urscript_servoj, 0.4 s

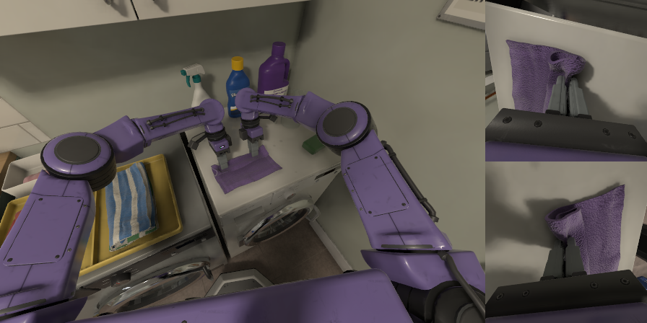R joints 106 5 44 52 -12 -102 -47, 583 -121 25, -27 -9 -96, -91 -31 28, 8. L joints 100 6 63 61 -24 -96 3, 538 7 24, -26 -9 -96, 91 31 -28, 8. Torso joints 706. Base. Head -8 52. Camera 125 -10 565, 61 -9 -79, -14 -99 0
servoj([1.8426, 0.0884, 0.7663, 0.9030, -0.2129, -1.7730, -0.8124]) # right
rq_move(233) # right
servoj([1.7488, 0.1105, 1.1055, 1.0651, -0.4190, -1.6708, 0.0597]) # left
rq_move(234) # left
set_torso([0.706])
set_base([0.000, 0.000, 0.0000])
set_head([-0.1396, 0.9090])

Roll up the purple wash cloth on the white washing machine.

servoj([2.0526, 0.2980, 0.7741, 1.3678, -0.5410, -1.3368, -0.8004]) # right
rq_move(234) # right
servoj([1.9256, 0.1594, 1.0403, 1.3831, -0.6856, -1.4311, 0.2077]) # left
rq_move(239) # left
set_torso([0.705])
set_base([0.000, 0.000, 0.0003])
set_head([-0.1377, 0.9085])
